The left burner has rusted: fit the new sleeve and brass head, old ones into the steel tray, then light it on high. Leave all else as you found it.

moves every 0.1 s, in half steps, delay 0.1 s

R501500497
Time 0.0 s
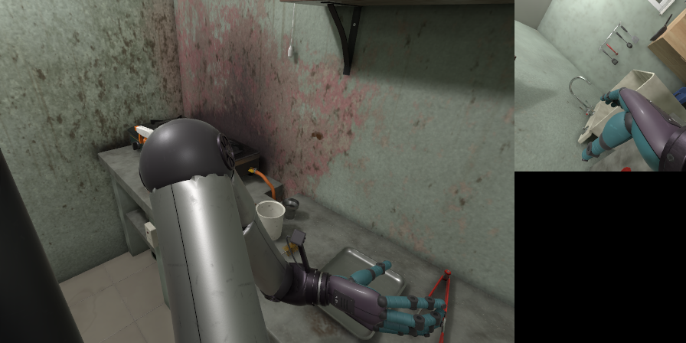C528 R567600334596494527525478406096t515488623i521606624m504606625r487607622l472604602e480536318

Rm500498500
Ri498500500m500481499r500489501l500498501
R499498498i496500500m500456485r500458494l502476507
Ri495500500m502445462r502437467l506446496
Rm502459456r503449447l507439468
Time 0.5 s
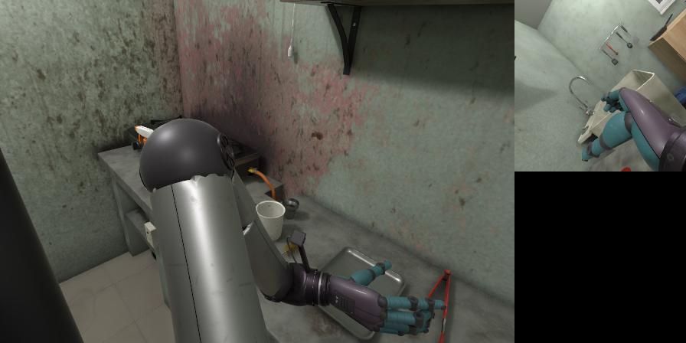C528 R567600334596494527525478406081t515488623i517606624m504561609r488563614l474577609e480536318

Ri498500500m502482469r502477457l505461455
Rl501489465
Rm500499494r500500496l500501484
Rt500501500i500499500m500500495r500501495
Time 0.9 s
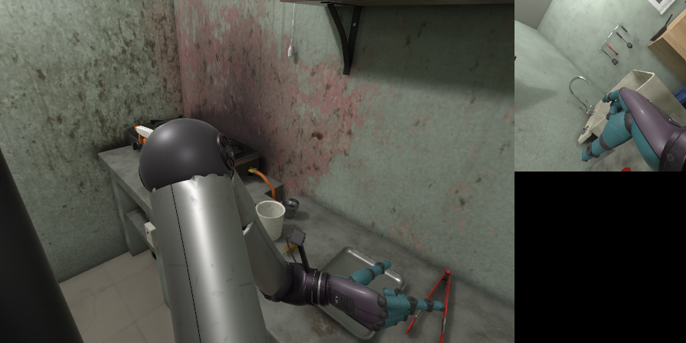C528 R567600334596494527525478406072t515488623i516605624m506543578r490540571l478539563e480536318

R502496503514502503500t500511501i500489501l501500497
R504492514536506508500t500509501i500491501
R508488523555512512500t500508501i500492501r500500499
R508486528565516516500t500504500
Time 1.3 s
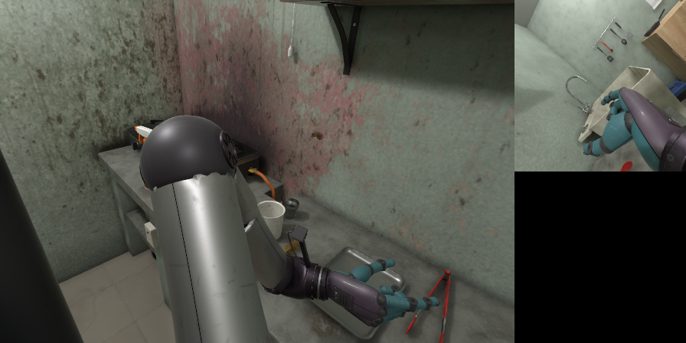C528 R568599336597494523523494403057t515497624i516595625m506544574r490540566l479539560e481534316

R506484529568518514500t500510501i500489501m500500499r500500499l500500499
R503484531568520514500t500502500i500499500m501500500
R501484532567522512500t500512500i500488500m500500499r500500498l500501498
R501484535567524512500t500498499i500503499m500500501r500500501l500501500
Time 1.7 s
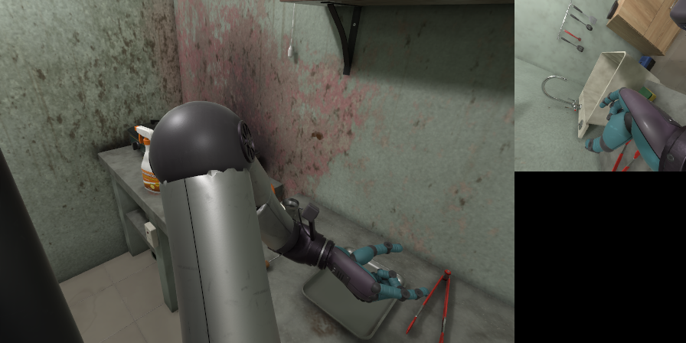C528 R569597341599495509510534407047t515504625i516588626m506544574r490540565l479539559e486529311

R499482536567528509500t500498500r500500501l500500501
R497482537567532509500
R497482540566534508500
R496482543565536509500
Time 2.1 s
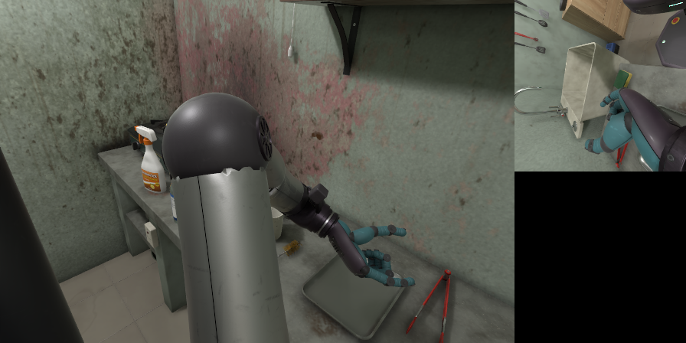C528 R568595347600501490492568427050t515502625i516591625m506544575r490540566l478539560e490527309

R494480544565538509500
R494480546565540509500e516502506
R494480546565544509500
R494480551563546510500
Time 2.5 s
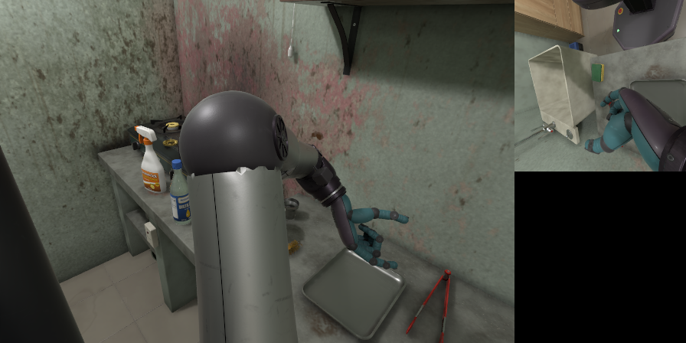C528 R567592354594514469475589462050t515502625i516591625m506544575r490540566l478539560e493527310

R494480554561548511500
R492478555559550510500
R493478556559552510500
R494478558557554511500
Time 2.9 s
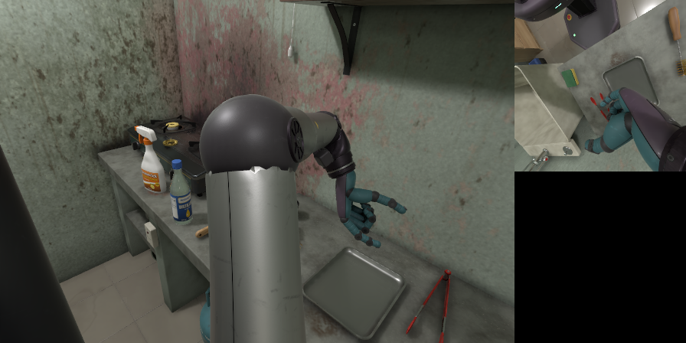C528 R565589364581533451464593504050t515502625i516591625m506544575r490540566l478539560e498529313

R495478560558556513500
R495478563556558514500
R496478564555560515500
R498478565554560518500
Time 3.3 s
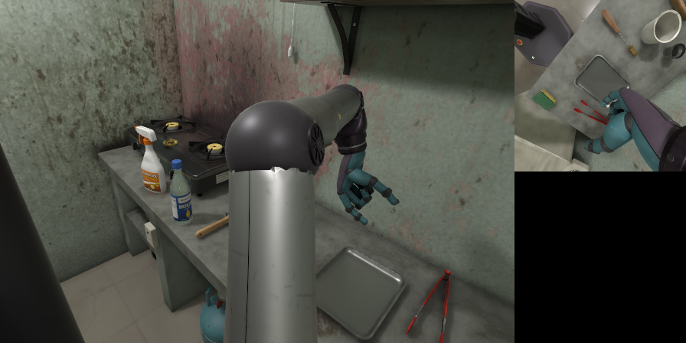C528 R564587374559557442466582546050t515502625i516591625m506544575r490540566l478539560e504531316

R501476566552560519500
R504478566552562522500
R507478567550562523500
R508480566549562526500e533512507
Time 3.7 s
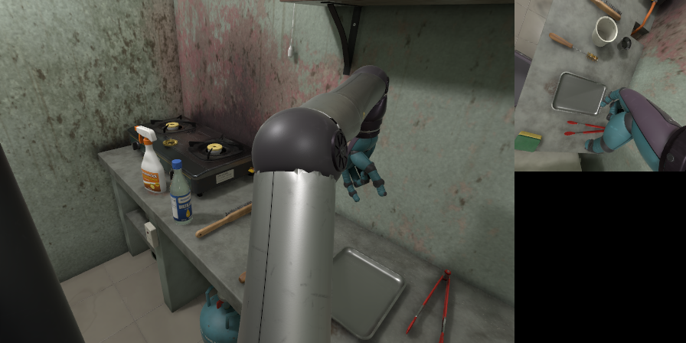C528 R563584386529580447481559578050t515502625i516591625m506544575r490540566l478539560e511533318

R510478565549562528500e528508503
R512480564547562529500
R516480563548562531500
R518482562547562534500
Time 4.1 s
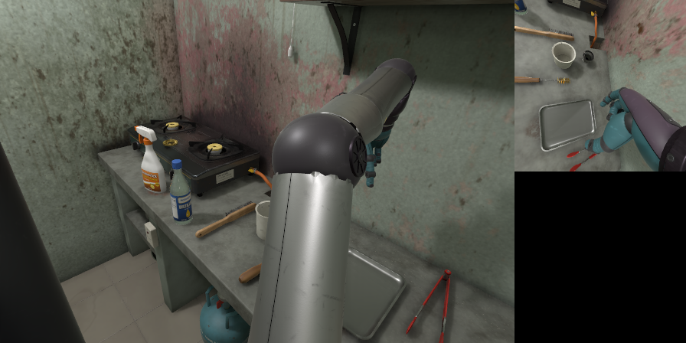C528 R564582399498594467505533594050t515502625i516591625m506544575r490540566l478539560e516534318

R521482560549562536500
R526484557547560537500
R529486553546558539500
R531488549546558542500
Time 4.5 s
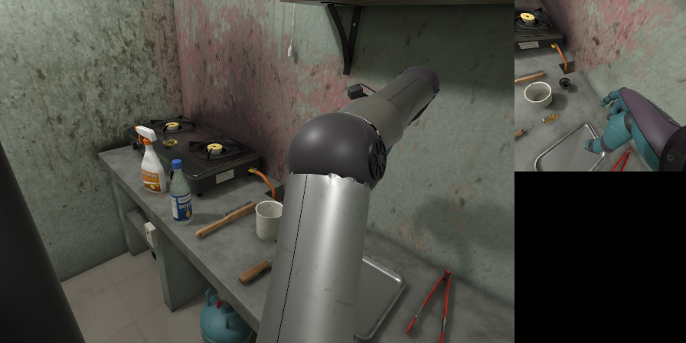C528 R567579411471596499534512593050t515502625i516591625m506544575r490540566l478539560e520533315

R532488544547556544500
R535488540548554546500
R530490528538542538500
R519494514524526523500
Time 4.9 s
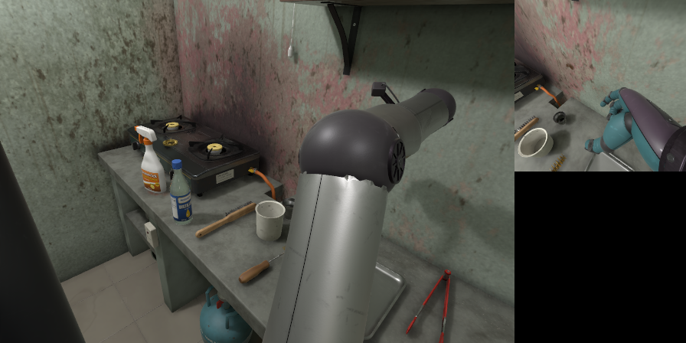C528 R572577419453581535560501580050t515502625i516591625m506544575r490540566l478539560e522531312

hold
hold
hold
hold
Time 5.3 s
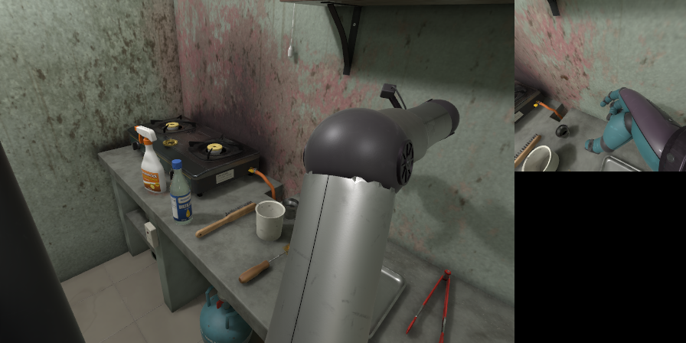C528 R573577420451577540564500577050t515502625i516591625m506544575r490540566l478539560e523530311

hold
hold
R498496497
R497496495
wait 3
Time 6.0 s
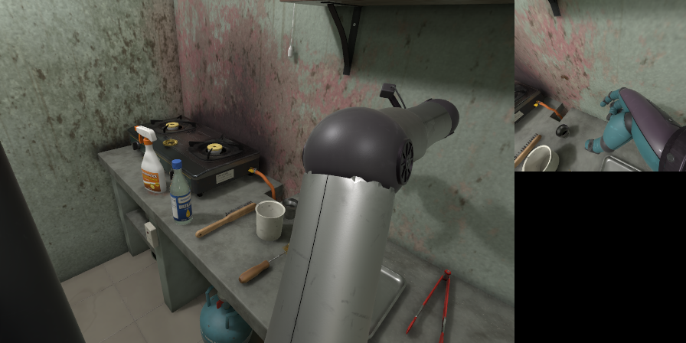C528 R572576420452578540564500577050t515502625i516591625m506544575r490540566l478539560e522530311

hold
B500501500
B499505500
B498511501
B497518502
B496523502
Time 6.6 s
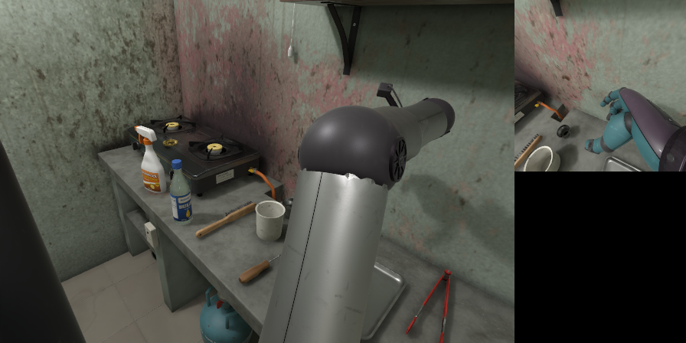C528 R570576423451577540564500577050t515502625i516591625m506544575r490540566l478539560e520530314

B495528502
B493533503
B493538504
B492543504
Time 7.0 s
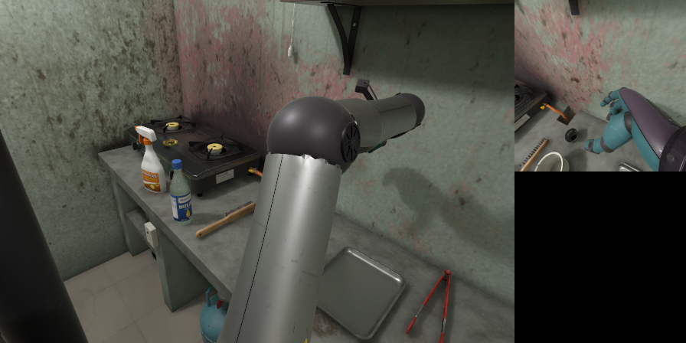C528 R559576435451578540563500578050t515502625i516591625m506544575r490540566l478539560e510530325

B491548504
B490552504
B490556505
B489559505
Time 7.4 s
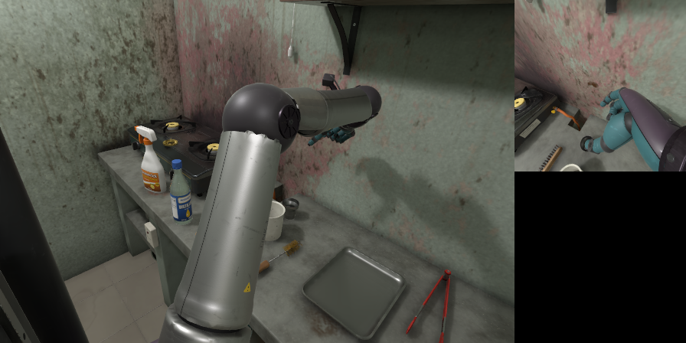C528 R542576452451578539562500578050t515502625i516591625m506544575r490540566l478539560e495530342

B488563505
B488566505
B488569506
B487570507
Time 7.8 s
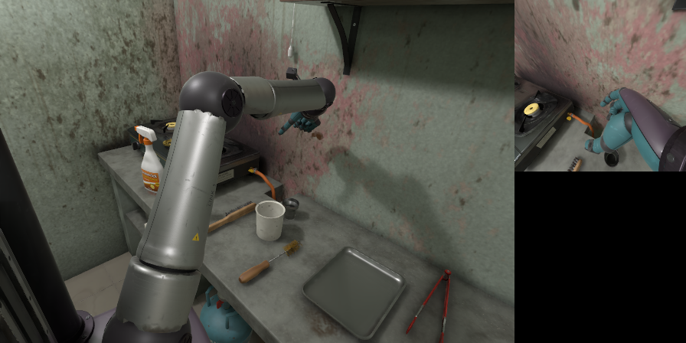C528 R521576474450578538561500579050t515502625i516591625m506544575r490540566l478539560e475530363

B486572507
B486574506
B486575506
B486575506
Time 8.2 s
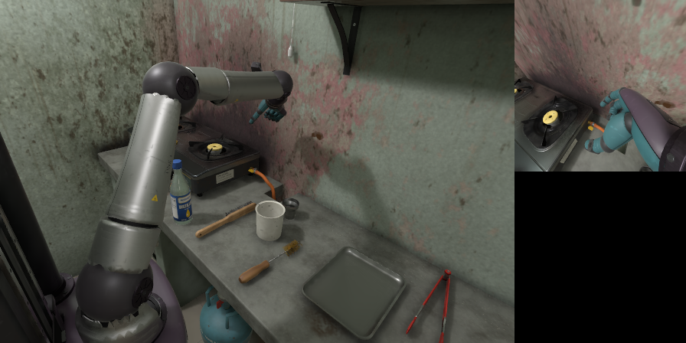C528 R496576499449578538559500580050t515502625i516591625m506544575r490540566l478539560e453530387

B486575507
B486575507
B486575507
B486573506
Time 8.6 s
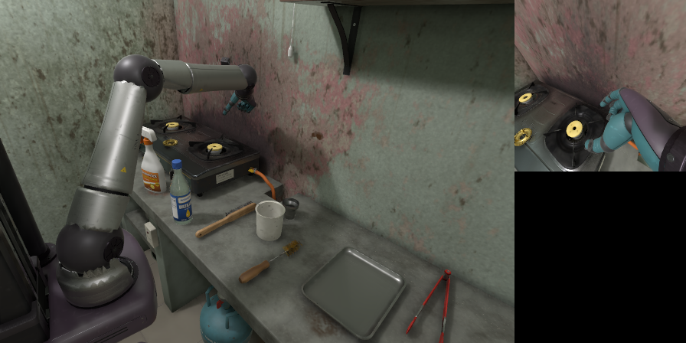C528 R471577523448578536558500582050t515502625i516591625m506544575r490540566l478539560e429530410

B486571506
B487569506
B488567506
B488565505
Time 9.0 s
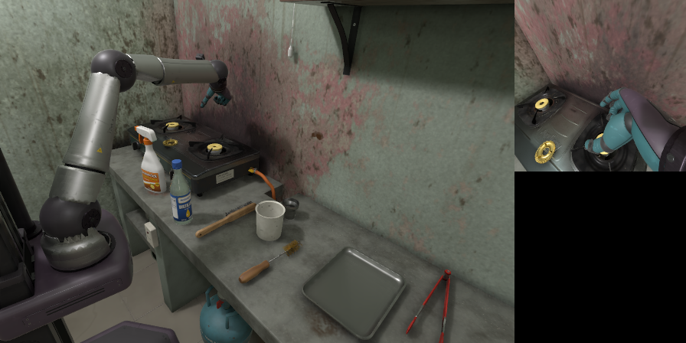C528 R446576545448578536556500583050t515502625i516591625m506544575r490540566l478539560e407530432

B489561505
B489558505
B490554505
B491550504
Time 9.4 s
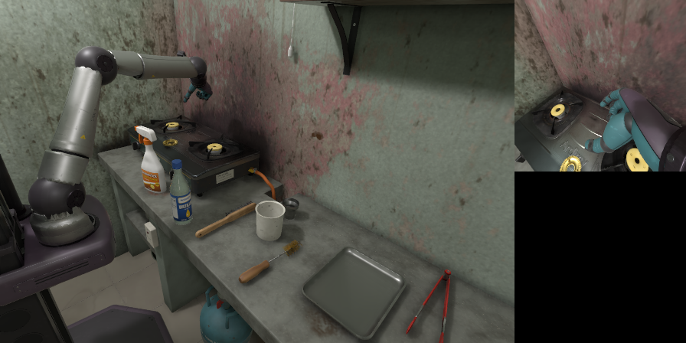C528 R425576564447578535555500583050t515502625i516591625m506544575r490540566l478539560e388530450

B492545504
B493540504
B493535503
B494530502
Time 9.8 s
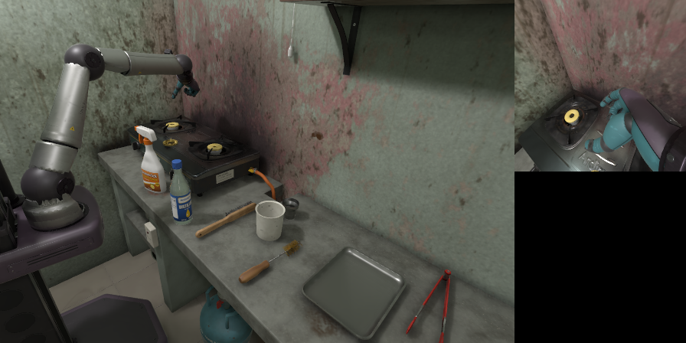C528 R411577577447578534554500584050t515502625i516591625m506544575r490540566l478539560e374530462

B495525502
B497519502
B498514501
B499508501
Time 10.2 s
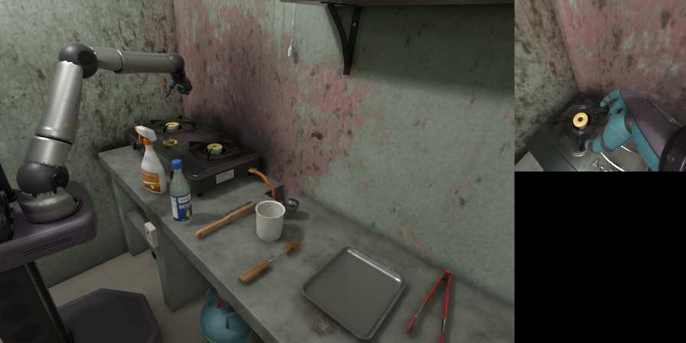C528 R403577583447578534554500584050t515502625i516591625m506544575r490540566l478539560e367530468

hold
hold
hold
hold
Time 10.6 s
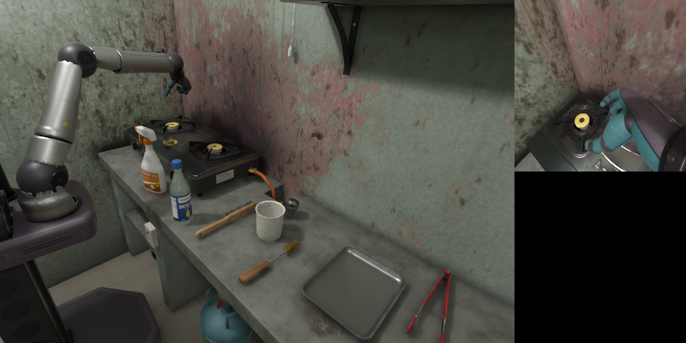C528 R403576583447578534554500584050t515502625i516591625m506544575r490540566l478539560e367530469

hold
hold
hold
R488532522497514495500
R476566548492530491500
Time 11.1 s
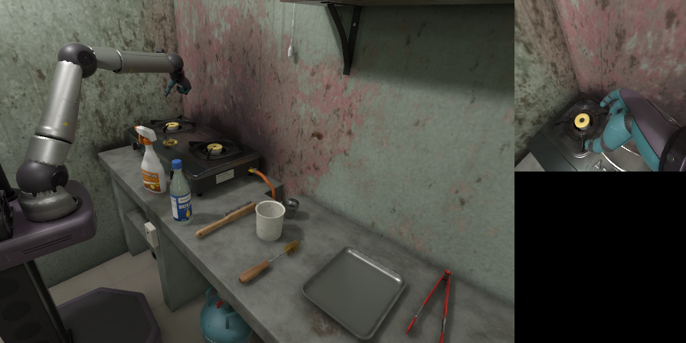C528 R403577584447578534554500584050t515502625i516591625m506544575r490540566l478539560e366530469

R466594569488540489500
R464600575487544487500
R464600575489546486500
R464592570490544488500
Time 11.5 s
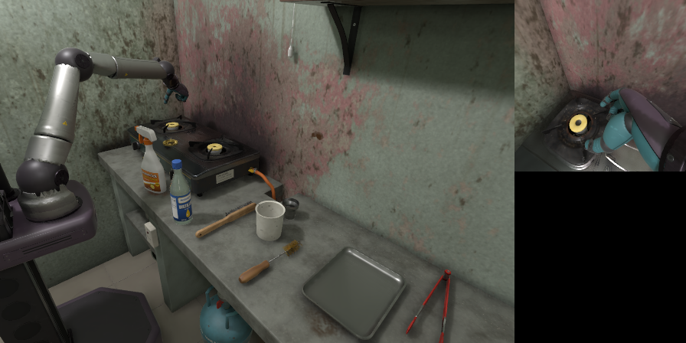C528 R398592595460583539571502570050t515502625i516591625m506544575r490540566l478539560e355538480

R473564550494530490500
hold
R498506504501506497500
hold
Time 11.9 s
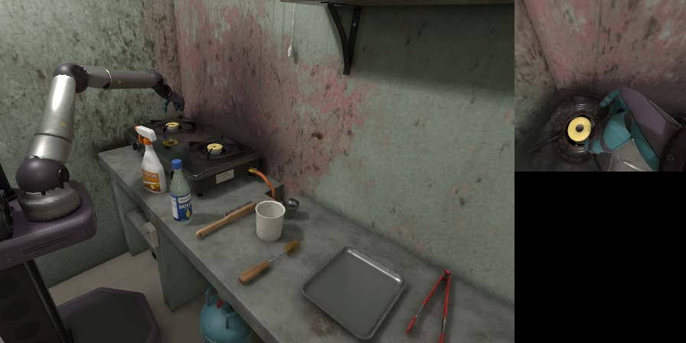C528 R395603604471587541582500557050t515502625i516591625m506544575r490540566l478539560e347546487

hold
hold
R491534513
R481570526e490548532
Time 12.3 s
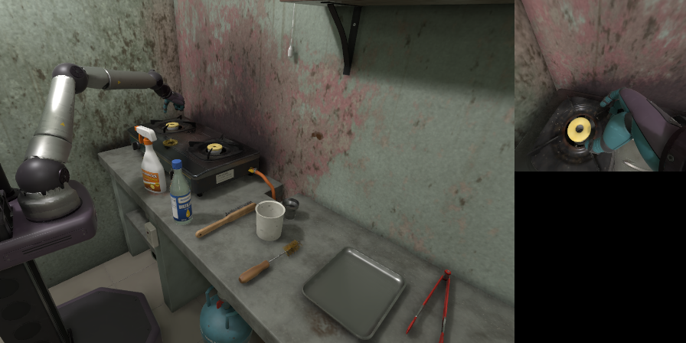C528 R395603604472586542582500557050t515502625i516591625m506544575r490540566l478539560e346547487

R474600538
R472602539
R475584532500500500500
R481564522
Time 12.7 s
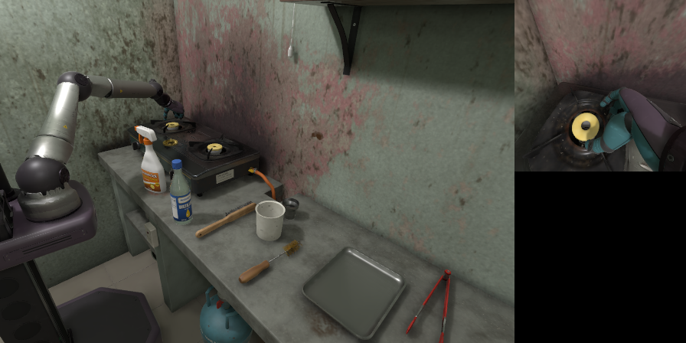C528 R391619610472587541582500557050t515502625i516591625m506544575r490540566l478539560e345558494

R488542515
R491528508
R494518506
R497512502
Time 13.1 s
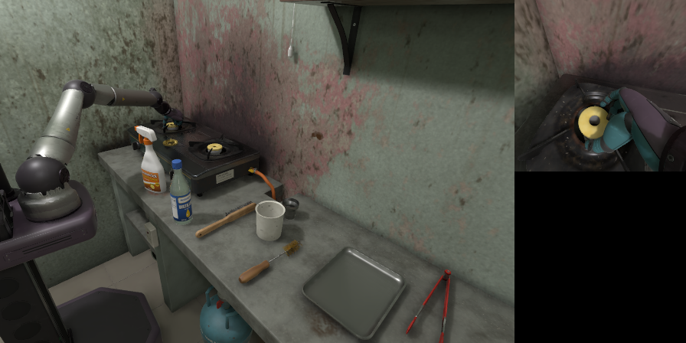C528 R388627613471587541582500557050t515502625i516591625m506544575r490540566l478539560e345562496

R498506501
hold
R499502498
Ri499500500
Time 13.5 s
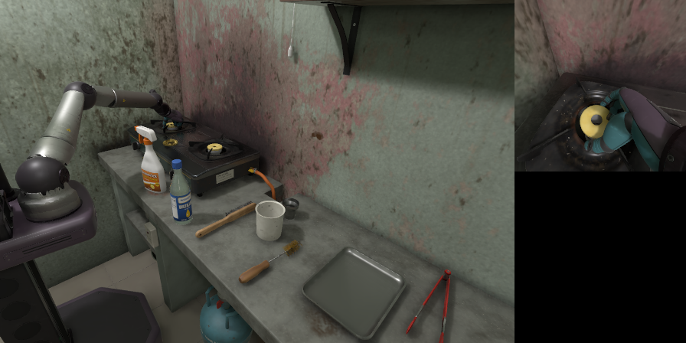C528 R388628614471586541582500557052t516501625i515591625m506544575r490540566l478539560e345563496

hold
Rt498501499
Rt498504500i500493501
Rt499505500
Rt499507500
Ri500497499
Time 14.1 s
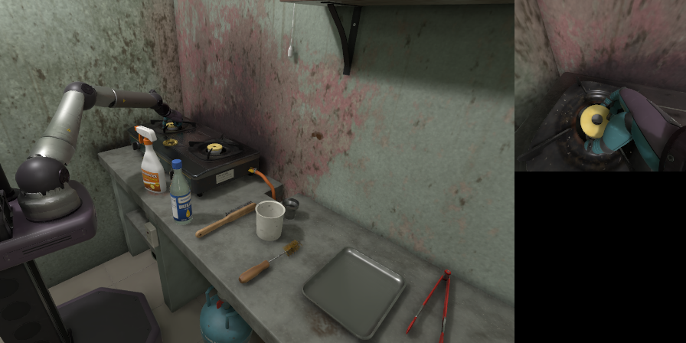C528 R388628614471586541582501557048t516502624i515585626m506544575r490540566l478539560e345563497

Ri500498499
Rt498507501i500496500
Rt498507500i500500501
Ri500501500
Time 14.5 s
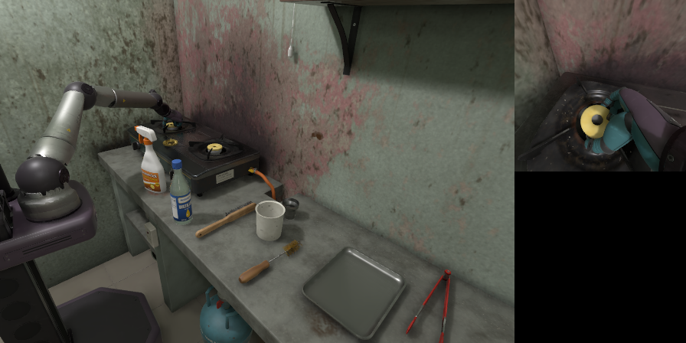C528 R388628614471586541582501557045t517504624i515583626m506544575r490540566l478539560e345563497

Rt498505500
Rt498506500
Ri500501500
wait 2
Rt498506500
hold
Rt498505500i500496500m500500499r500500499l501500499
Rt499512500i501490499m500500497r500500498l501500498
Rt499520499i501483498r500500497l501500497
Rt500524498i502481497m500500497r500500497
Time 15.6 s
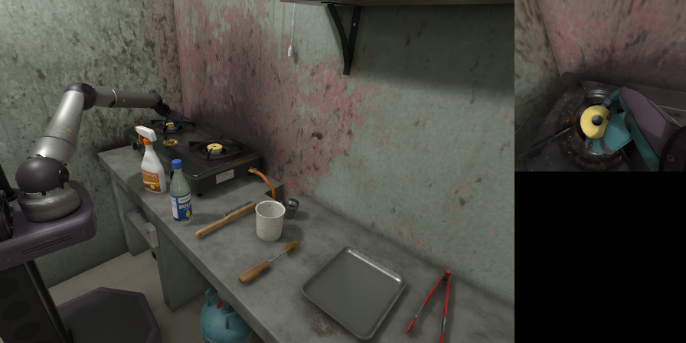C528 R388628614471586541582501557042t517505624i515580625m506544573r490540565l479539558e345563497

Rt499523498i502483498m500500497r500500497l501500497
R502498496t499525498i502482498m500500497r500500497
R503492498m500500497r500500497l500500498
R502478496i501482497m500500497r500500497l500500498
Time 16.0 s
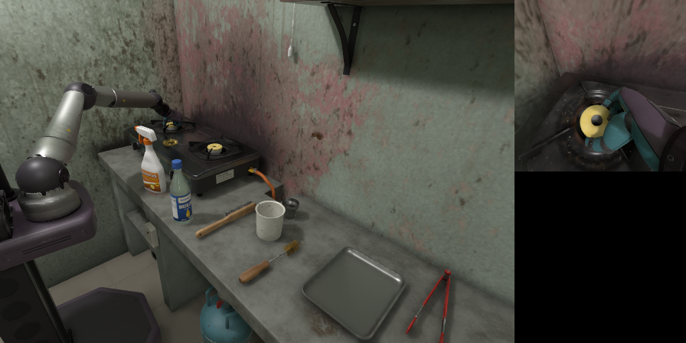C528 R388628614471586541582501557039t518507624i516578625m506544569r490540561l479539555e345563496

R501462497m500500497l500500498
R499432498i502480497m500500497r500501497l500501498
R496402498
R502380492502502499500t502524497m500501497l500501499
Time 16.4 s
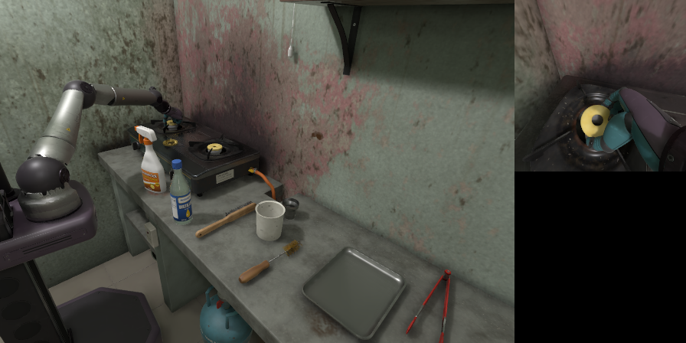C528 R388621614471587541582500557038t515508625i515579625m506544565r490540558l479540553e345560495

R511372476502504499500
R527390452500510500500t503523497r500501499l500501499
R546426423500516500500e479442459
R564462403500522500500
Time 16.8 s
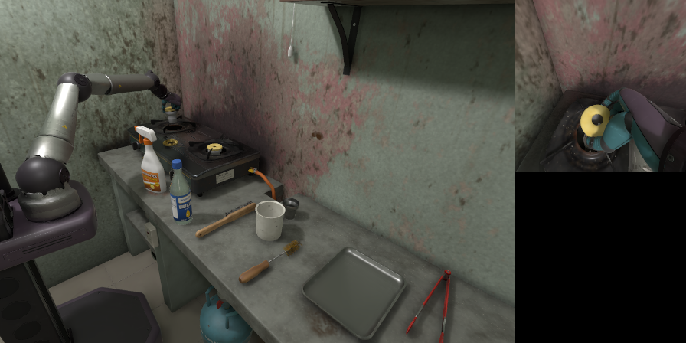C528 R391602609473587542584500554039t516509625i515580626m506545563r490541557l478541552e344550489

R573484390502526499500r499501499l500501499
R575494386502526499500
R574496385502526499500
R575498386500526500500
